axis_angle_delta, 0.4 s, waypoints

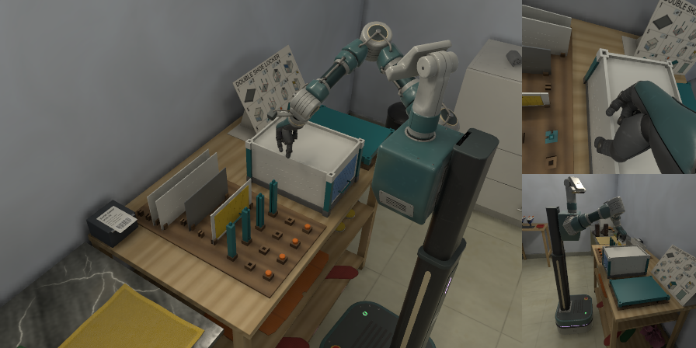R 471 36 1016, -15 18 -97, 87 -44 -22, 22, tips 15 21 124, 15 73 125, 6 43 74, -10 40 66, -22 39 60. Base. Camera -305 1093 2010, 49 -59 -64, -77 -64 0

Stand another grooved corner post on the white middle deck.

position: -1.5 13.0 -0.5; rotation: -0.22 -0.35 0.91 28.9; gripper: 2.3; thumb: 0.0 -0.1 0.0; index: 0.0 0.1 0.0; middle: 0.1 0.0 0.0; ring: -0.1 0.0 0.0; little: 0.0 0.0 0.0
base: 0.0 0.0 0.0
